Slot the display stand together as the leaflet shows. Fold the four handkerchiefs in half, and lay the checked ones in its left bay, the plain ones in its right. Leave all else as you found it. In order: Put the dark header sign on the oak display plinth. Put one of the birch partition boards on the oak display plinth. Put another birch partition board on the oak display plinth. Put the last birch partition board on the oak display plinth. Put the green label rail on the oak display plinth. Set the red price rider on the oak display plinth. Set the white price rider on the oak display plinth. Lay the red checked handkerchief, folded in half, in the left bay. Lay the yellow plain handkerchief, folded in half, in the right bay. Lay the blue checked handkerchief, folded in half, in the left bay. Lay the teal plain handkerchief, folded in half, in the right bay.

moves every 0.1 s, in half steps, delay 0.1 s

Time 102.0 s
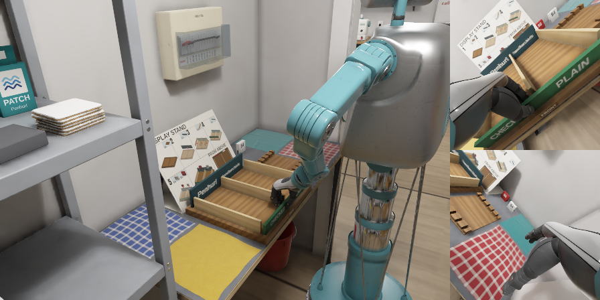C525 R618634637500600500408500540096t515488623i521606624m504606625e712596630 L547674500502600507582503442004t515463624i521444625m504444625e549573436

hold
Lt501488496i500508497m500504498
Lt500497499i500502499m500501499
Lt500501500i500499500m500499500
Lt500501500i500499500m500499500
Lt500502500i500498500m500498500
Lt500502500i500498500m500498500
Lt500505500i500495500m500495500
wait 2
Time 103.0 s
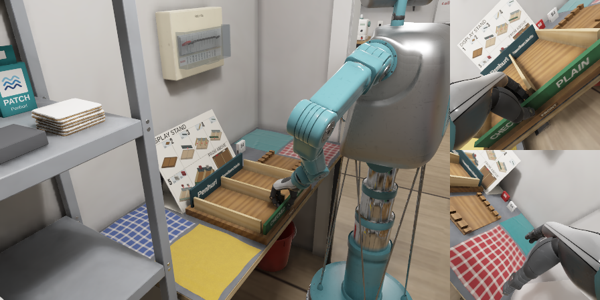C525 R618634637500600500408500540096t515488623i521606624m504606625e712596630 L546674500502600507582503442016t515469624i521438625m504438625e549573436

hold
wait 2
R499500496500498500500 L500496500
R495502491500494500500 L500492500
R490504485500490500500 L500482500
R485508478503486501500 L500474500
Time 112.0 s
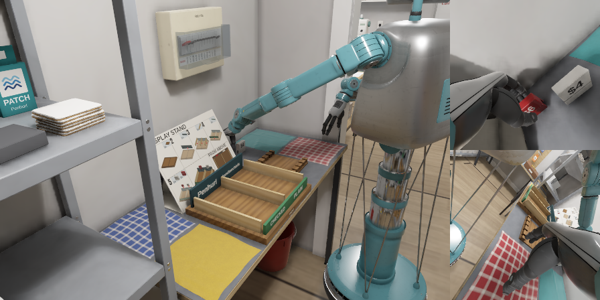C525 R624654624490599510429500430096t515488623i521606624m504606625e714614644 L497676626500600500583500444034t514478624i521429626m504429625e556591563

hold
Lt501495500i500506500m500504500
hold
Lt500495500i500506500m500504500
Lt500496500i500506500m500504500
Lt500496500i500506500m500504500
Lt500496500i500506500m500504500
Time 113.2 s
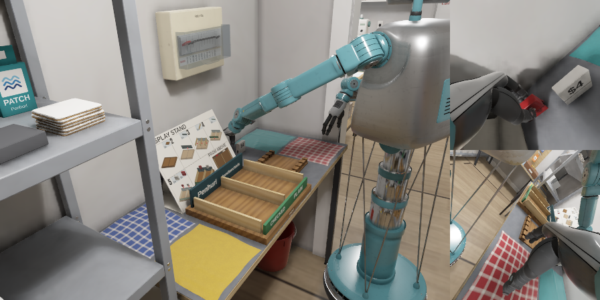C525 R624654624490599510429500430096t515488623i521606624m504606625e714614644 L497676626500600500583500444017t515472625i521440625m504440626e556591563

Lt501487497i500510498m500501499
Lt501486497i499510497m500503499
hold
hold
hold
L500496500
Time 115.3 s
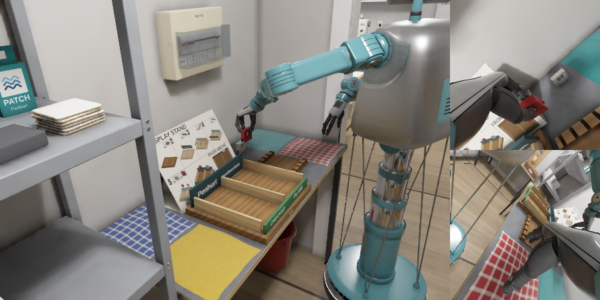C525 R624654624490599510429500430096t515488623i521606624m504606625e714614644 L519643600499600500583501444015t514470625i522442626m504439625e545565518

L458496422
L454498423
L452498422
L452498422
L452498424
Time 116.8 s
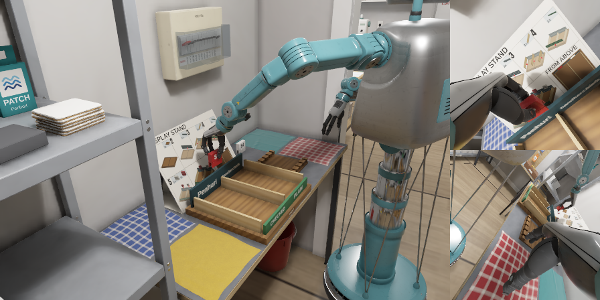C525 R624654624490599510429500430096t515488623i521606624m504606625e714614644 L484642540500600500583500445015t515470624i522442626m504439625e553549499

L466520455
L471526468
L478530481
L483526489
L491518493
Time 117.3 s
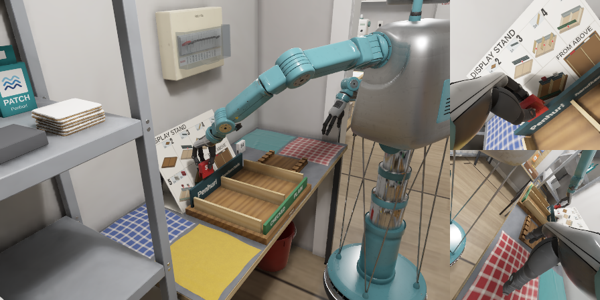C525 R624654624490599510429500430096t515488623i521606624m504606625e714614644 L477648532500600500583500444015t515470624i522442626m504439625e550556504

L494510496
hold
hold
hold
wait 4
Lt504488497i498511496
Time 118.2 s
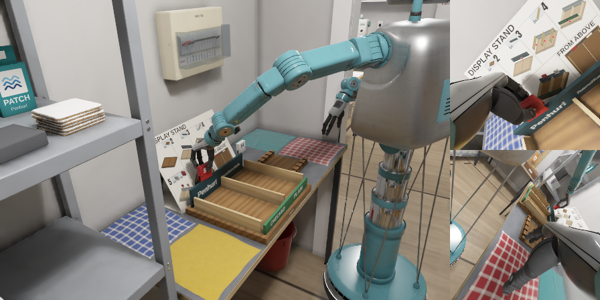C525 R624654624490599510429500430096t515488623i521606624m504606625e714614644 L476649531500600500583500444015t515470624i522442626m504439625e549557505

hold
hold
hold
L500500500501498502500
L500502500501494504500
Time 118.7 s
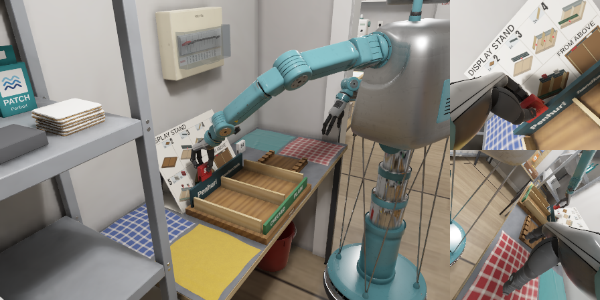C525 R624654624490599510429500430096t515488623i521606624m504606625e714614644 L476649531499600500583501445015t516470625i521442626m504440625e550557505

L502502499501494504500
L501500497501494504500
L502500499501492504500t502488497
L500502500501492504500
L500502500501494502500
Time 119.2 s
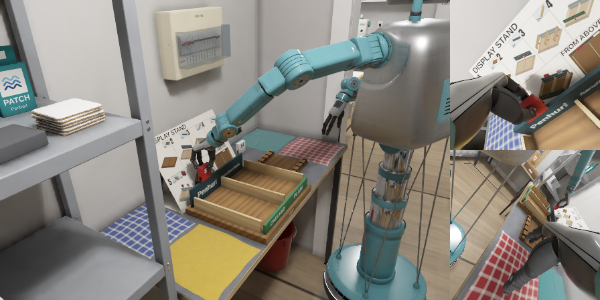C525 R624654624490599510429500430096t515488623i521606624m504606625e714614644 L476650531496600501587504451015t516471625i521442626m504440625e550556503

L500500500501496502500
L502500499501496502500
hold
hold
hold
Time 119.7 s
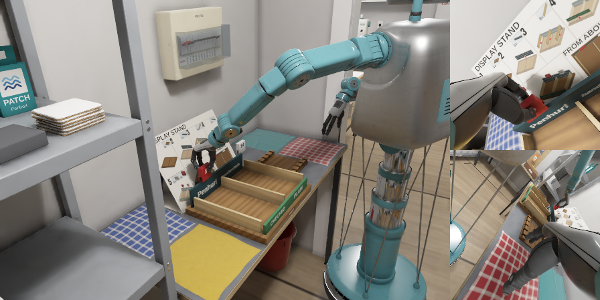C525 R624654624490599510429500430096t515488623i521606624m504606625e714614644 L476650531495600501588505453015t515471625i521442626m504440625e551556503

L498500501500502500500
L498500501500504500500t501488497m500501500
L500500500499504498500
L501500502499506498500
L501500502499506498500
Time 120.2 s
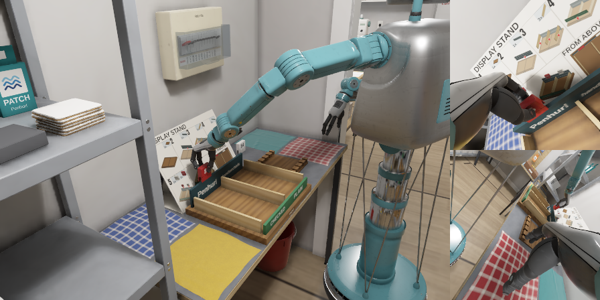C525 R624654624490599510429500430096t515488623i521606624m504606625e714614644 L476650531496600501587504450015t514470624i521442626m504439625e550556503

L498500501499506498500
L498500501499506498500
hold
hold
hold
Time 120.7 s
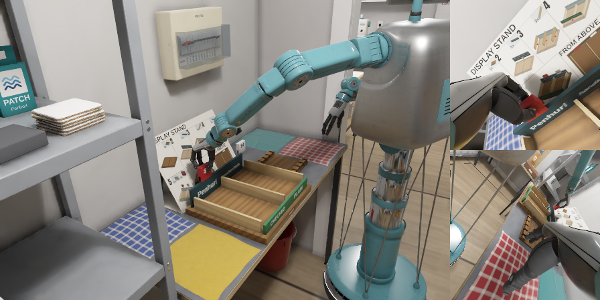C525 R624654624490599510429500430096t515488623i521606624m504606625e714614644 L476650531497600500585503447015t514470624i521442626m504439625e550557504

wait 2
R500502500 L500502500
L500504500
R500504500e501500508 L500504500e503508497
R500506500e500502511 L500506500e502510495
R500508500e500504506 L500506500e501510497
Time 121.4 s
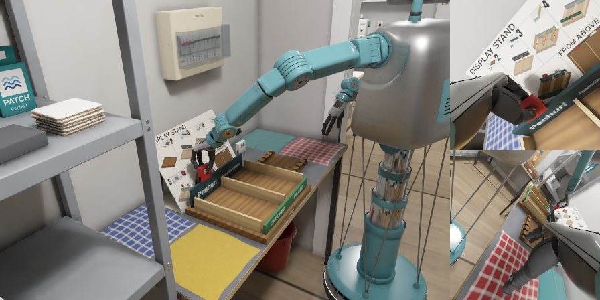C525 R624655624490599510428500430096t515488623i521606624m504606625e714614645 L476651531497600501585503447015t514470624i521442626m504439625e550558504

R500506500e500504504 L499508498e500508500
R500508500e500506504 L499508498e500508500
R500510500e500508504 L500510500e500510500
R500510500e500508504 L500510500e500510500
R500508500e500508504 L500508500e500508500
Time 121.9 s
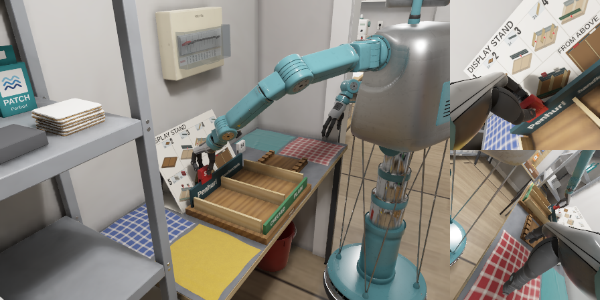C525 R624657624490599510428500430096t515488623i521606624m504606625e714616647 L476653531497600501585503447015t515470624i521442626m504439625e550560504

R500508500e500506504 L500510500e500508500
R500510500e500506504 L500510500e500510500
R500510500e500508504 L498508501e500508500
R500508500e500508504 L502508499e500508500
R500506500e500506504 L502508499e500508500
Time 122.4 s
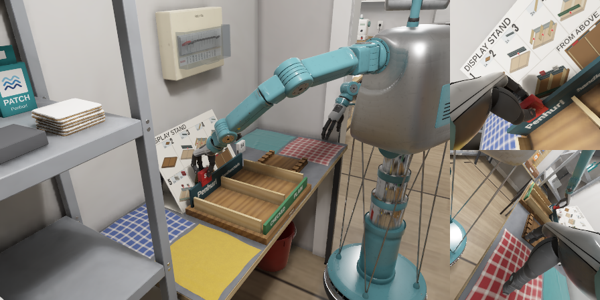C525 R624660624490599510428500430096t515488623i521606624m504606625e713618648 L476656531497600501585503447015t515470624i521442626m504439625e550563504

R500506500e501504504 L500506500e500506500
R500498500 L500500500e500498500
hold
hold
hold
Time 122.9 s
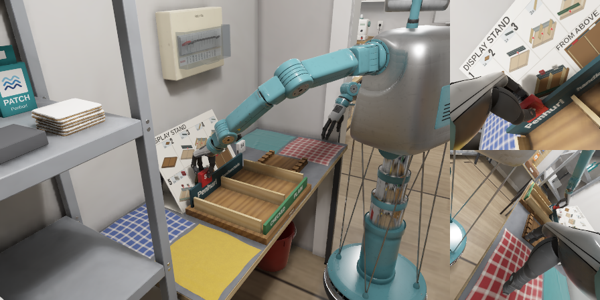C525 R623660624490599510428500430096t515488623i521606624m504606625e713618648 L476656531497600501585503447015t515470624i521442626m504439625e550563504

hold
Lt501492498i500508497m500501499
Lt500498500i500502500m500501500
Lt500501500i500499500m500499500
Lt500501500i500499500m500498500
Lt500502500i500498500m500497500
Lt500502500i500498500m500497500
Lt501506499i500492499m500494500
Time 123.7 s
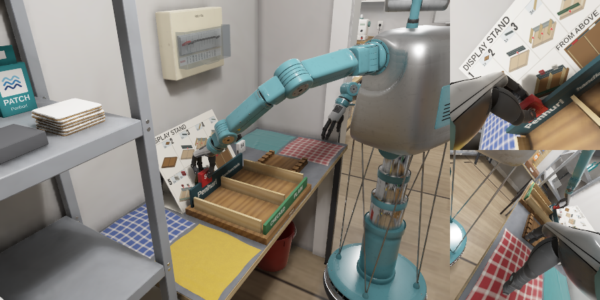C525 R623660624490599510429500430096t515488623i521606624m504606625e713618648 L476656531497600501585503447020t514473625i521439626m504436625e550563504

Lt501507500i500488499m500492500
Lt501504500i500490499
Lt500501500i500495500
hold
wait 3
L500494500
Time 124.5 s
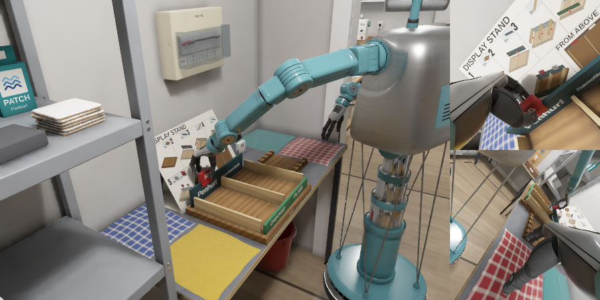C525 R624660624490599510429500430096t515488623i521606624m504606625e713618648 L476656531497600501585503447035t515478624i521428625m504429625e550563504

L500486500
L502472499
L503460501
L508450510
L515448524
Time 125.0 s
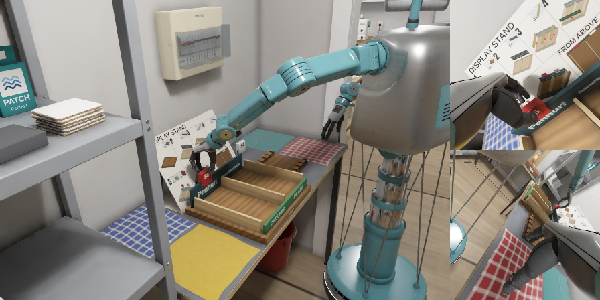C525 R624660624490599510429500430096t515488623i521606624m504606625e713618648 L476649532497600501585503447035t515478624i521428625m504429625e553559499

L528464547
L540486568
L548498578499502498500
L550502577
L548502576
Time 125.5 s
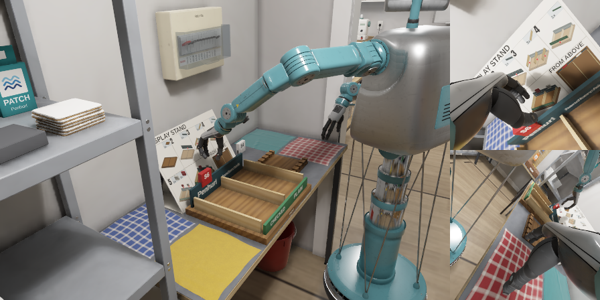C525 R624660624490599510428500430096t515488623i521606624m504606625e713618648 L486643547497600500584502446035t515478624i521428625m504429625e553552499

L548500576502500499500
L548500578
L548500578
L549502575499502498500
L549502575
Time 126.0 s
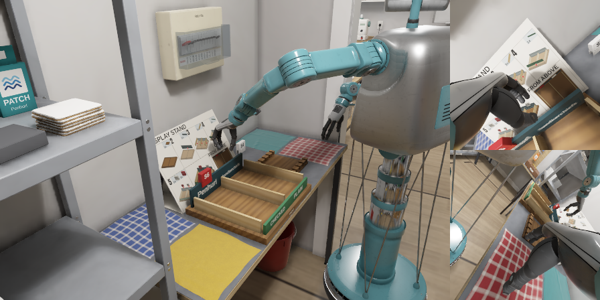C525 R624660624490599510429500430096t515488623i521606624m504606625e713618648 L499643568498600500584502446035t515478624i521428625m504429625e551556502

L550502577
L548500578
L548500576
L549502575501502497500
L546504579
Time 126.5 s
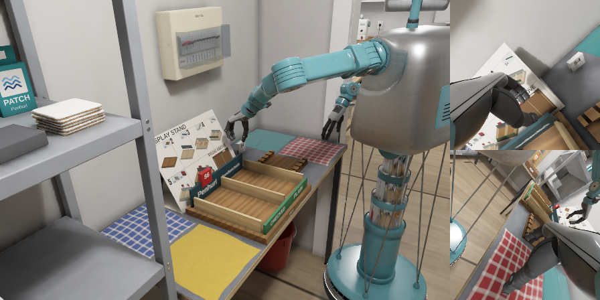C525 R624660624490599510429500430096t515488623i521606624m504606625e713618648 L513643588499600500584501445035t515478624i521428625m504429625e546564511

L543508580
L533512584
L523518585
L512524585500502500500
L502530585e497536582
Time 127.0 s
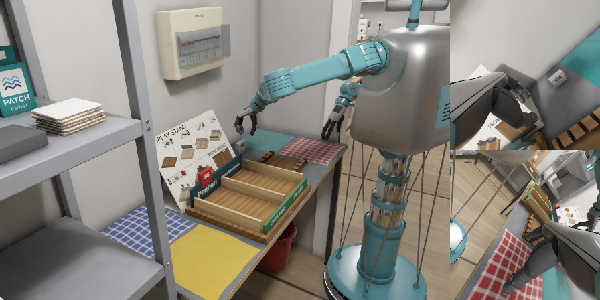C525 R624660624490599510428500430096t515488623i521606624m504606625e713618648 L522647611500600500583500444035t515478624i521428625m504429625e543575529

L490534583500500500500
L483538581
L480542578
L477542577
L479548565
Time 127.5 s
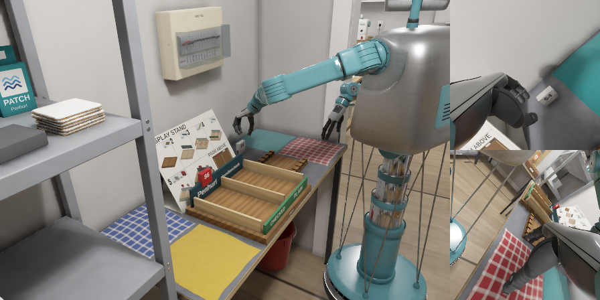C525 R624660624490599510428500430096t515488623i521606624m504606625e713618648 L518657633500600500583500444035t515478624i521428625m504429625e546585552

L485556551
L488560530
L492558512
L494550502
L496538501
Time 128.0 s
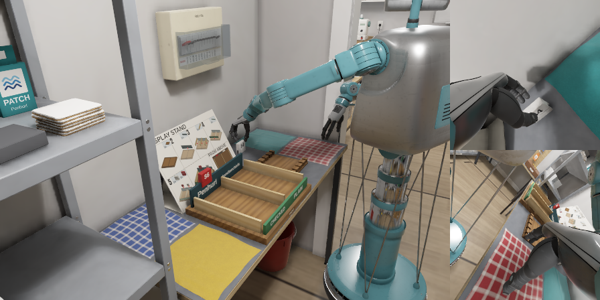C525 R624660624490599510429500430096t515488623i521606624m504606625e713618648 L515671642500600500583500444035t515478624i521428625m504429625e553593565

L496526501
L498516501
L500508500
Le497494503
hold
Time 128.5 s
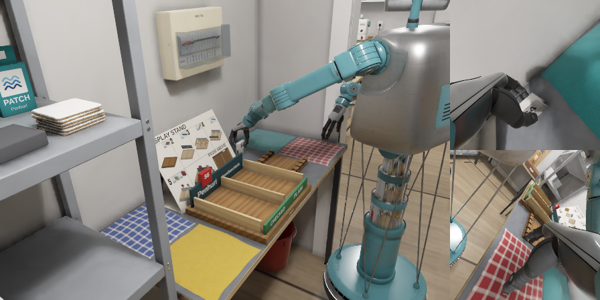C525 R624660624490599510429500430096t515488623i521606624m504606625e713618648 L515677642500600500583500444035t515478624i521428625m504429625e555594567

hold
Lt500497500i500503500m500503500
Lt500494500i500505500m500505500
Li500505500m500505500
Lt500495500i500506500m500505500
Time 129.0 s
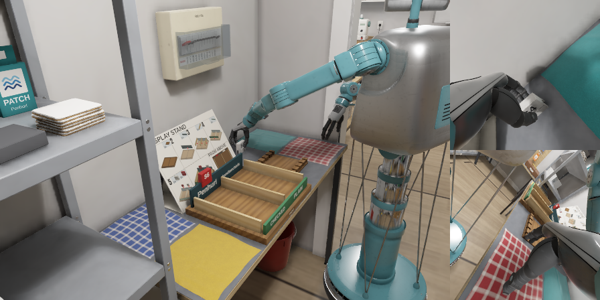C525 R624660624490599510429500430096t515488623i521606624m504606625e713618648 L515676643500600500583500444028t515475624i521432626m504432625e554594567

Lt500496500i500506500m500505500
Lt500496500i500506500m500505500
Lt500496500i500506500m500505500
Lt500501500i500506500m500506500
Lt500499499i500502499m500501499
